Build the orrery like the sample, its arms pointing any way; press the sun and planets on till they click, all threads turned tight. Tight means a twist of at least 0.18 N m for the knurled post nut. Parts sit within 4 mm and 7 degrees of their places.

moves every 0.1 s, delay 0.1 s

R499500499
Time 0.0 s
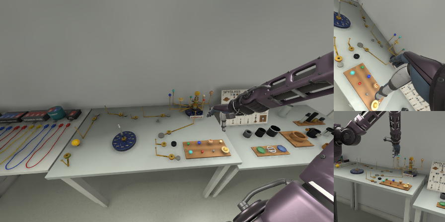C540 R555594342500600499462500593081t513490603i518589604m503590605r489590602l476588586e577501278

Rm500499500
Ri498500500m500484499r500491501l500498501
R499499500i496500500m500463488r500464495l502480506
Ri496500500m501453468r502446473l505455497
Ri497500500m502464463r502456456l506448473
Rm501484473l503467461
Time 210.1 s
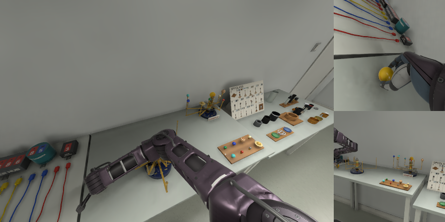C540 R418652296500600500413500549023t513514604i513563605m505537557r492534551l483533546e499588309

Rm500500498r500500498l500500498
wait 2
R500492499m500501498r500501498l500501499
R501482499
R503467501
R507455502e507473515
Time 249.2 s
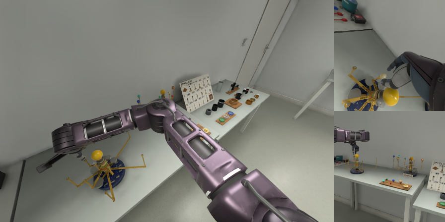C540 R412609310500600500423500563015t513520604i512559606m506536562r492534555l482534549e496559314

hold
Rt500505500i501493499
hold
Ri501493500
Rt500504500i500496500
Ri500496500
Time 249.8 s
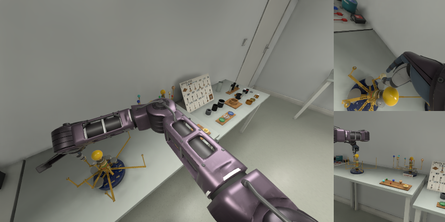C540 R412609310500600500423500563006t513525604i513551606m506536562r492534555l482533550e496559314

Rt500504500i500495500
Rt500504500i501495500
Rt500504500i501495500
Rt500504500i501495499
Rt500504500
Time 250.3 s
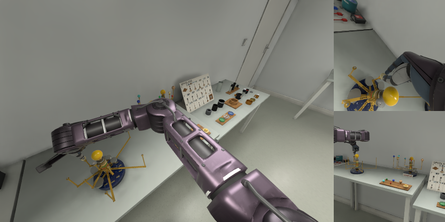C540 R412609310500600500423500563000t513531604i514544605m506537562r492534555l482533550e496559314

Rt500504500
R500500499t500505500i500499500
Rt500502499i500499500
Rt501506498i501494498m500500499r500500499l501500499
R500501499t500506498m500500497r500500497l501500498
Rt500505498
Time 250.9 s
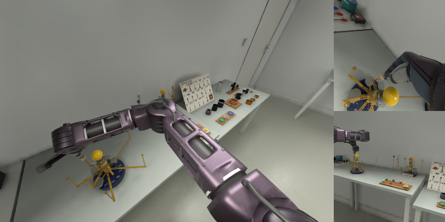C540 R412609310500600500423500563000t513534604i514543605m506537562r492534555l482533549e496559314

Rt500505499i500496499m500500497l500500498
Rm500500498r499500498l500500498
R500502499m500500498
R500506499i501494498r500501499
R500510499i501495498r500501499
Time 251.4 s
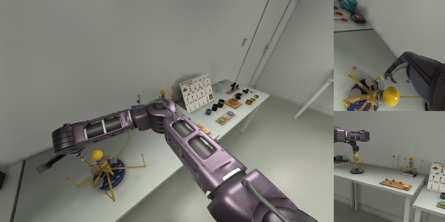C540 R412610310500600500423500563000t512534605i514543605m506537558r491534551l482533546e496560314

R500514498t501510497i502491497
R500516498t501509497m500500499
hold
R499516499l500501499
hold
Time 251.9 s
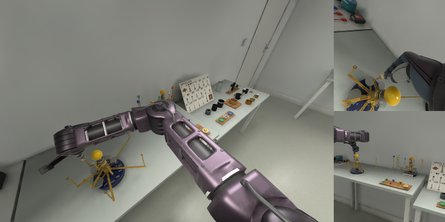C540 R411611310499600501423499564000t512535604i515543606m506537557r492535551l482533546e495561315

hold
R499503499i500491497
R501491500t501501499i499499499m500500501r500500501l500500501
R510480505t501486501i498514501m500500504r500500502l501498502
R523474510t501478500i498526501m499500505l500499502e524475512
